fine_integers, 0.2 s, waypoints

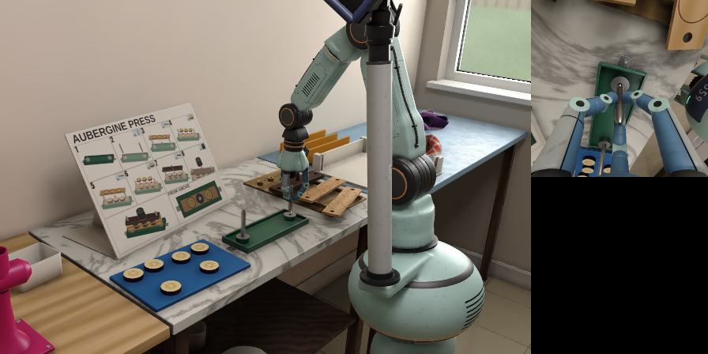R 336 -15 77, 0 0 -100, -96 28 0, 6, tips 0 -11 146, 10 6 146, -9 6 146. Base. Camera -595 1218 721, 60 -72 -36, -75 -65 5
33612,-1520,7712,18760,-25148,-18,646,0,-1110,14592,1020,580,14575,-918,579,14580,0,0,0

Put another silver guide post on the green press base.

33585,-1512,7262,18760,-25157,-13,0,0,366,13805,-799,-466,13366,869,-462,13280,-7,3,0
